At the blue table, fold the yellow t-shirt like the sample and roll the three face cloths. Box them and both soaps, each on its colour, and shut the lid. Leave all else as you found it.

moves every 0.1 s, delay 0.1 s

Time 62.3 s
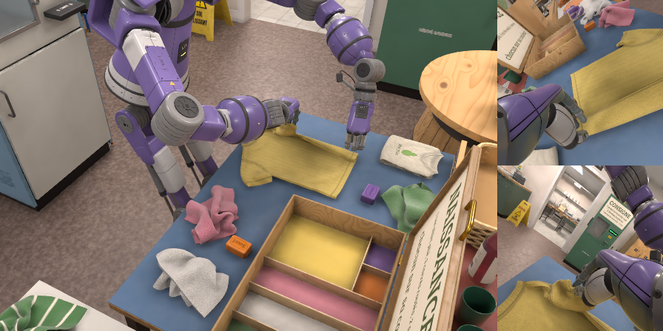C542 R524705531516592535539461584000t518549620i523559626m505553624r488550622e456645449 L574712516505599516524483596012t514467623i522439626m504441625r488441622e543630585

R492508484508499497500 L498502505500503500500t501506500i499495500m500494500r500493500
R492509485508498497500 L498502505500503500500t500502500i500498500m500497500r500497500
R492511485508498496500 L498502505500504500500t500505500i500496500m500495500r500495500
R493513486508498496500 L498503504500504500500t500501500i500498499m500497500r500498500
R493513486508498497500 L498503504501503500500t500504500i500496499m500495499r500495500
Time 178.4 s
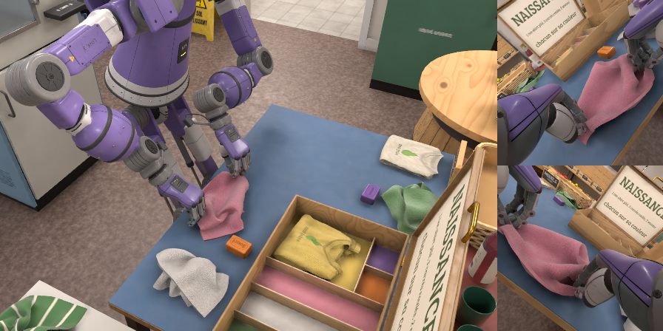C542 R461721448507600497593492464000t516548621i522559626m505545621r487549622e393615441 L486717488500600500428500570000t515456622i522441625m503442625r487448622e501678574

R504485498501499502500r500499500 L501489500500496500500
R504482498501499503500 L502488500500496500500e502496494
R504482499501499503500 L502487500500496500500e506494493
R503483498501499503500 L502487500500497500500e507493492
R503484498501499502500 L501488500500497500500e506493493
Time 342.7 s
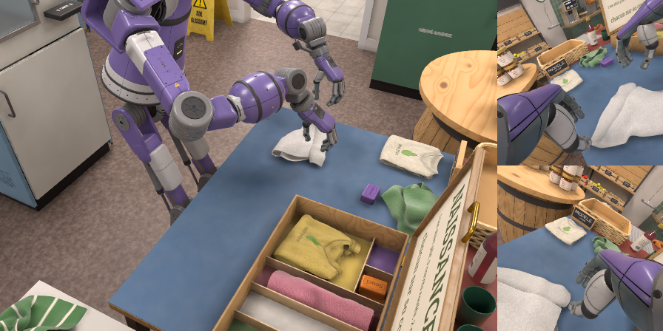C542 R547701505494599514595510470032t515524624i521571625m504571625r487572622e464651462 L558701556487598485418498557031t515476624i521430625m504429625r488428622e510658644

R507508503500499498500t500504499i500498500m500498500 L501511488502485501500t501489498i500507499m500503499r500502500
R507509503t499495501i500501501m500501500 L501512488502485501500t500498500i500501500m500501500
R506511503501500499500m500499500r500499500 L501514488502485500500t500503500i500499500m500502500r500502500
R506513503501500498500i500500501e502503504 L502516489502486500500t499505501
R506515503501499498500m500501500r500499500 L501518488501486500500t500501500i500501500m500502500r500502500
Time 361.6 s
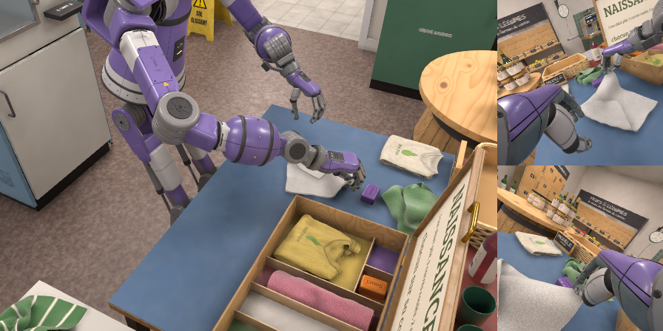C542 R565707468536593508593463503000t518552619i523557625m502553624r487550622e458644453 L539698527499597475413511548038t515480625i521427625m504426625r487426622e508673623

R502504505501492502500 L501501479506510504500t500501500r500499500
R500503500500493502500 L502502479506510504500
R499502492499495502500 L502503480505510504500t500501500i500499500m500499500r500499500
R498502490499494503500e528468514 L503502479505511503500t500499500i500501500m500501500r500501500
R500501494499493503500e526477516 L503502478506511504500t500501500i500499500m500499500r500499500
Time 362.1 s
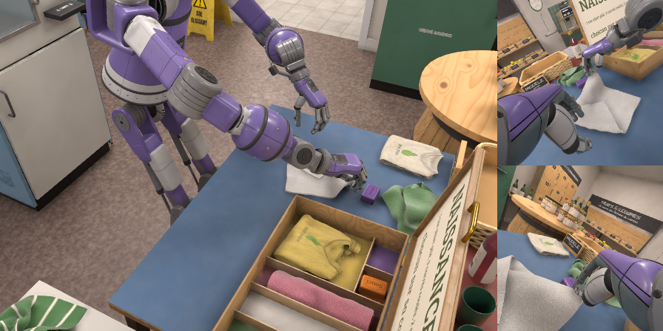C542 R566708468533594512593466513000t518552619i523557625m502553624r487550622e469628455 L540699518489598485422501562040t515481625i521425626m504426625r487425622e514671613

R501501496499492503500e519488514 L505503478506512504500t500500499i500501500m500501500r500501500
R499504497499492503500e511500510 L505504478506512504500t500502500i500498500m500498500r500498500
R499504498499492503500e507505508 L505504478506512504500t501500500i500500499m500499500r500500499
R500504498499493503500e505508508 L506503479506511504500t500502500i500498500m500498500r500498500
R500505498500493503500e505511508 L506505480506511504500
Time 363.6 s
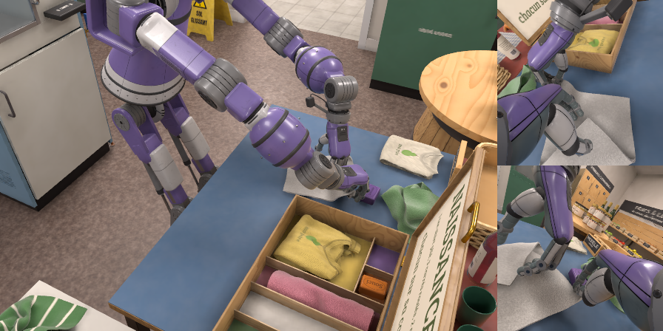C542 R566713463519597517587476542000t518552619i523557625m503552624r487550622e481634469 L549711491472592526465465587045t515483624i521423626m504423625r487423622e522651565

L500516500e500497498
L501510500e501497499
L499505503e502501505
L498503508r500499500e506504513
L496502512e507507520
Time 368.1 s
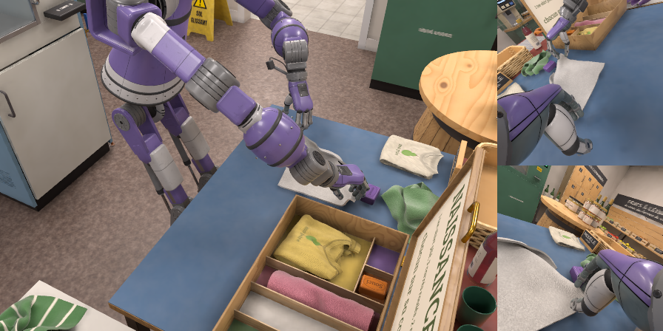C542 R563713465519597515593477530023t515527624i521565625m504566625r487565622e475628460 L529710538478598505450484585043t515482624i521425626m504424625r488424622e518661631

R489477508502513503500t500499500i500503500m500502500r500503500 L503497498496490497500t500498500i500502500m500502500r500502500
R484481509501514503500t500498500i500503500m500503500r500503500 L503497498496490497500t500496500i500504500r500502500
R480486511501514503500t500498500 L503498497496490496500t501490499i500507499m500504499r500502500e495503503
R475490513502514503500 L504497497496489496500t500499500i500502500m500501500
R471491515502514503500i500501500m500501500r500501500 L505497496496489496500i500498500m500502500r500502500
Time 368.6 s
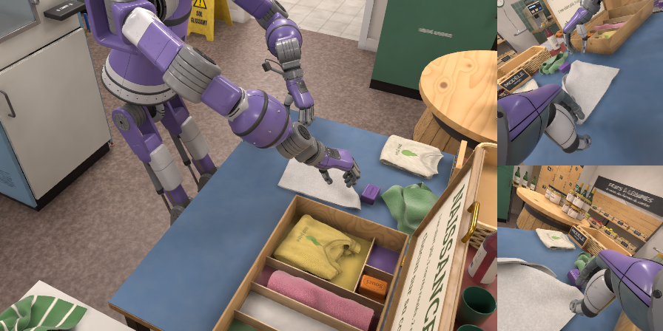C542 R555704470518598513598481505030t515525624i521569625m504569625r487569622e465616450 L532709537485599495434494575028t516473624i521432625m504428625r488427622e515663633

R467494517502514503500 L505498496495489496500
R466494518502514503500 L505498496496489496500i500499500
R467497517502514503500 L505499496496489496500t500497500i500503500r500501500
R470500516501512503500e484505494 L505500496497489496500t500499500i500501500m500501500
R470507516501511503500e487508496 L506501496497490496500t500495500i500503500m500502500
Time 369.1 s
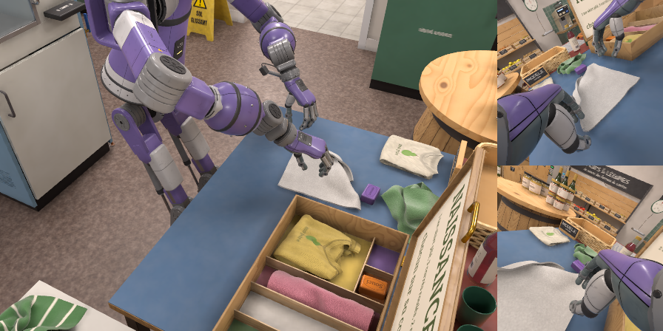C542 R537702479516598511597486480031t515524624i521570625m504570625r487570622e452618443 L535708534493599485421504561031t515476624i521431625m504429625r488429622e510667632

R471511514502510502500e489512497 L506500495497491497500t500501500i500499500m500499500r500501500
R470518513502510502500e489518498 L506502495498491497500i500499500m500501500
R473518512501509502500e492518500 L505501495498492497500
R483512508501506501500e495511500 L504501497499495497500m500501500
R493506503
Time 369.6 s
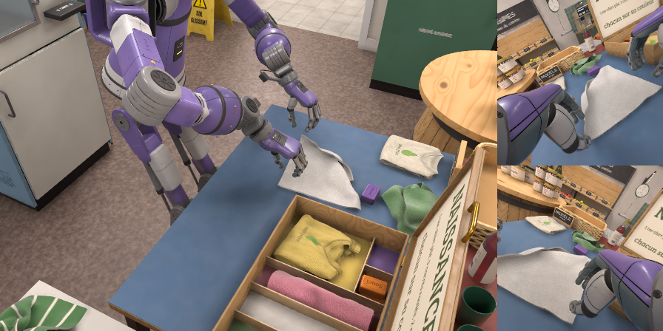C542 R524708484515598511593489465031t515524624i521570625m504570625r487570622e448624442 L538708532501598481413510549031t515476624i521430625m504430625r488430621e507671629

R500501500
hold
R501501501t500499500i500501500m500501500r500501500 L500500498m500499500r500499500
R501505502500499501500 L500505488500498500500
R502509504500498501500i500501500 L499510478500496501500t500501500i500499500m500499500
R503511505500498501500 L499513477500495501500
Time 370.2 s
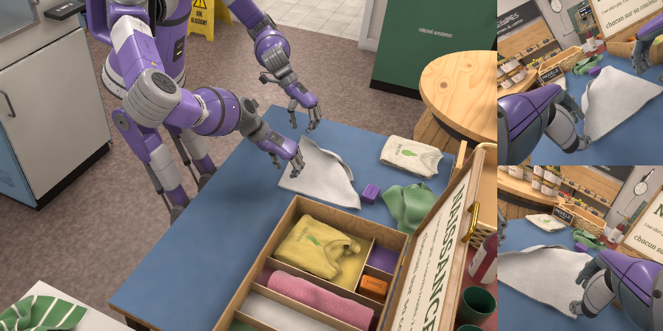C542 R524710485515598511593490464032t514524624i521570625m504571625r487571622e448626443 L538709530502598481413511548032t515477624i521430625m504430625r488429622e507673626

R503512504500498500500 L500513482501495501500
R502513503500498500500 L500514489501496500500
R500514501 L500515496500497500500
R500514500 L500515501
R500514500 L501514502
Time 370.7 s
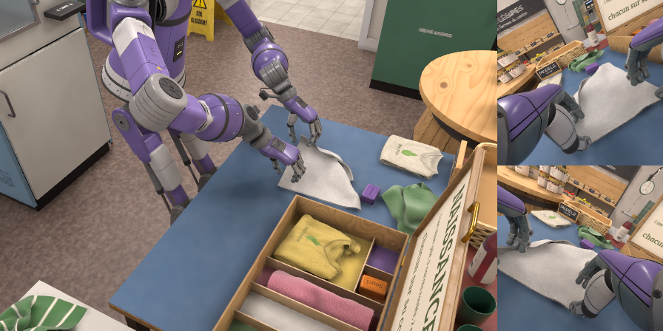C542 R525716487514598512594491467032t514523624i521571625m504571625r487571622e450630444 L538716522502598482409509541033t515477624i521429625m504429625r488429622e504678616

R500512500 L502512504
R500509500 L503509506r500501500
R500505500 L503505506t500496500i500502500m500501500r500506500
R499503500e503499501 L502503504t500499500i500501500m500500501r499500500
Rt501500500 Lt500495500i500503500m500501500r500504500
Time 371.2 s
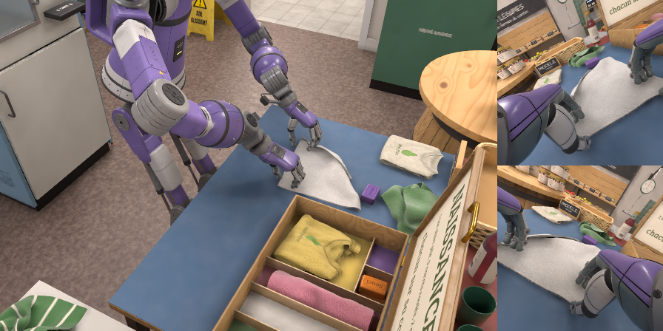C542 R525721487514598512594490467032t514523624i521571625m504570625r487571622e450634445 L539721524502598482409509541032t515477624i521429625m504430625r488430622e502678618

Rt501499500 Lt501491498i500506499m500503499r500504500
L501502501t500492499i500505499r500505500
R500503500t501504500i500497500m500499500r500495500 Lt500492498i500505499m500504499r500505500
Rt502514497i500491498m500496499r500494500 Lt500498500i500502500
Rt503525493i499486496m500493498 Lt500501500m500502500r500504500
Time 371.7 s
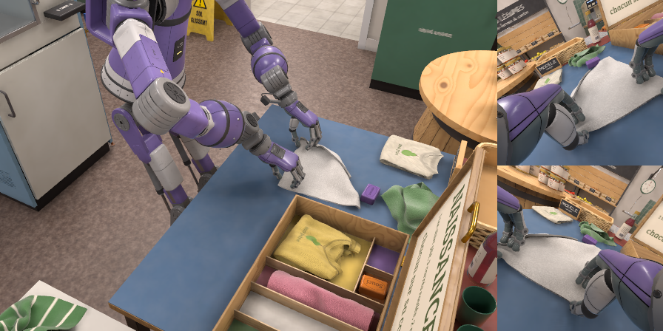C542 R525721487514598512594490467030t515525624i521569625m504570625r487569622e451633446 L539721525502598482409510541015t516466622i521437624m504434624r488435622e502678618

Rt502523492i499487496m500492498r500496500 Lt500503501i500499501m500501501
Rt500508498i500495499m500495499r500496500 Lt500503501r500503500
Rt500500501i500499501m500499501 Li500499500
Rt499496502i500501501r500499500 L500503501t500502501i500499500m500499500r500501500
R500502499t499491503i500503501m500501501r500501500 Lt500502501m500500501r500499500
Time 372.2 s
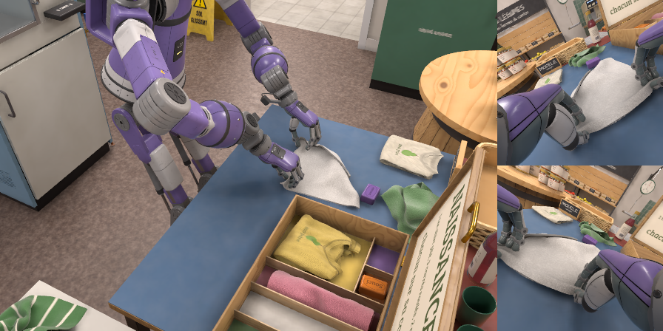C542 R525721487514598511594490467004t517543620i521560623m504563623r487563622e451633446 L539721525502598482409510541018t516469623i521436625m504435625r488437622e502678618

Rt499487503i500505501m500502501r500502500 Lt500502501r500497500
R501502499t499492503i500502502m500500502r500501500 L501503500t499500500i500501500m500502500r500499500
Rt500498501i500502501m499503502r500499500 Lt500491498i500505499r500503500e503498500
R502502499t501510498i500496499m500500501r500497500 Lt502480494i500510497m500505498
Rt502523492i500488496m500496499r500495500 L502502500t504470487i499516494m500509496r500503501
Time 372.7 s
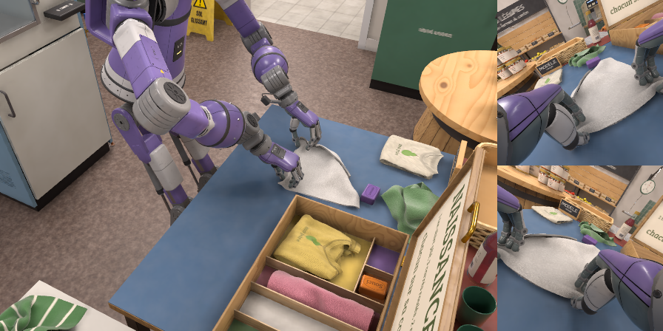C542 R525721487514598511594490467016t515532624i521563625m504562624r487563621e451633446 L540721525502598482409510541012t515465623i521439624m504437625r488438621e503677618

R502502499t503531486i500483493m500493497 Lt504469484i499518493m500511496r500503501
R501502499t504529484i499482492m500492497 L501502499t504471483i499518492
R501502499t504529483i499481492m500492497 L501503499t504471483i499519492m500509497r499502500
R502502499t504530482i499480491r500499501 L502503499t505470482i499521491m501510496r499502500
R502502499t504531481i499479491m500492497r500498501 L502503499t505470482m501511496r500502500
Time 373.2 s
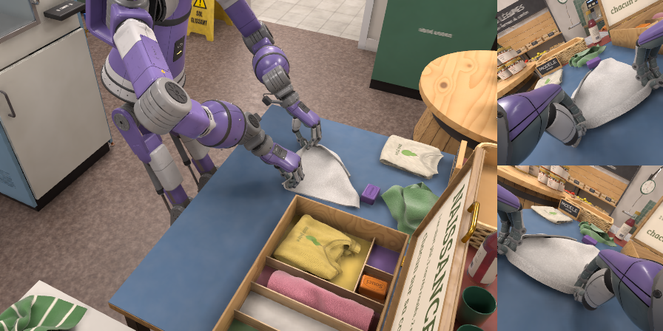C542 R526722486514598511594490467000t516544621i521559624m504558623r487558621e452633446 L541721524502598482409510541000t515456621i519442624m504441624r488442621e504677618

R503502499i498478490m501492497 L502503499t504469481i498522490r500502501
R503502499t504531481i499477490m501491497r500499500 L502503499t502468481i491519492m500511496r500502501
R503502499 L503503499t502467480m500511495
R503502498 L503503499i494521490
Rt505532480i500476489m500491496r500500501 Lt504467480i496522489m501511495r500500501
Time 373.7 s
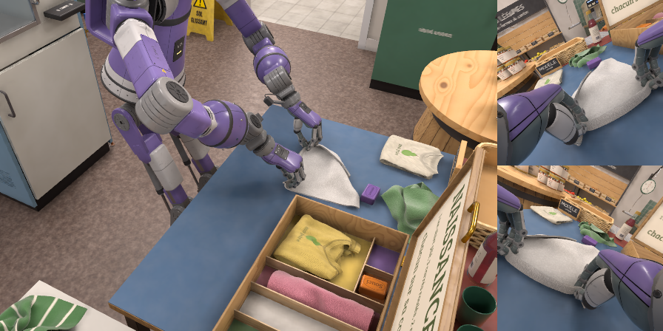C542 R528721486514598511594490467000t515545621i519559624m504556623r488554621e453633446 L542721523502598482409510541000t517456621i524443625m504444624r488448621e504677617

hold
Li496523489
Lt505467480
R500502499
R500498499 L500499500500501500500
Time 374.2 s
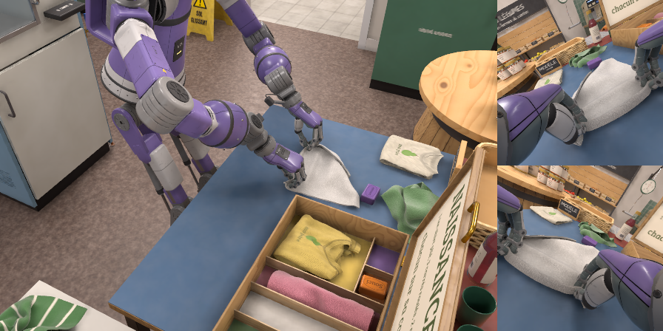C542 R528721486514598511594490467000t516545621i521559625m504556623r488553621e453633446 L542721523502598482409510541000t516456621i523443625m505444624r488449621e504677617

R500493499500501499500 L500494500499501499500r499499501
R500485500499501497500i499477489 L501486500498502497500i497524489m500512495
R499479501499501496500t503525486i499481492m501493497 L501479501498503496500t505466479
R499477502498501495500t502518492i500485495m501495499 L502476502498504495500
R500477502498502495500t502512496i500489497m500497500e495492496 L504476502497504495500t506465479i499525488m501512494r500501500
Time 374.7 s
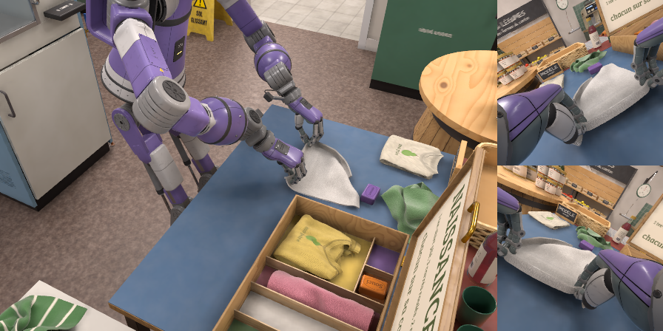C542 R528716486518598510593487466000t516545621i520559625m504556623r488554622e451631445 L542716524505598480411513543000t515456622i521443625m504444625r487448622e505676619

R501480503498502496500t501513495i499488496r500499500e498493497 L505481503498504496500i499525488
R501484502499501497500t501514494m500496498e498494498 L505484503498503497500
R500491501499500498500t501515494i499487496e498497499 L503491502t506465478r500501500
Rr500499500
hold
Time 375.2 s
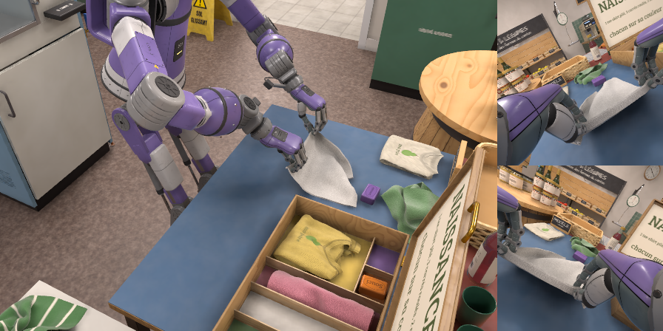C542 R528706487525597507591479465000t516544623i522559626m504557624r488553622e449628443 L545706525510597476414521547000t515455622i521442625m503444625r487449622e508673623

Rm500495498
Ri498487495
hold
R500498501t501516493r500499500 L500498501
R499493502 L500492501
R499485503501501500500 L501485502501501500500
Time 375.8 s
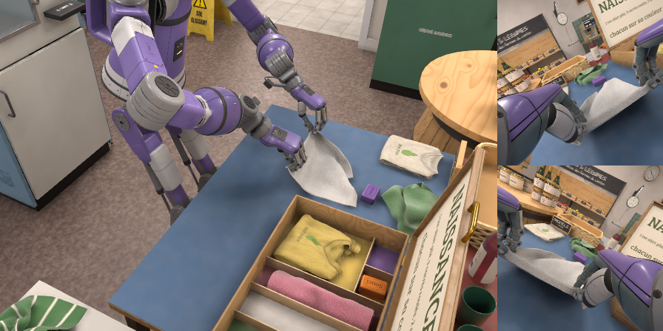C542 R528706487525597507591479465000t516544623i521559626m503556624r488552622e449628443 L545706525510597476414521547000t515455622i521442625m503444625r487449622e508673623

R498477504501501501500 L500477503501501501500e512491502
R497472505 L500472505
R497470506500500502500e500480496 L499470505500501501500
R496468506e500479497 L499468506501501501500
R496469506501501502500t502517492i500486494m501495498e499480498 L499469505501501502500
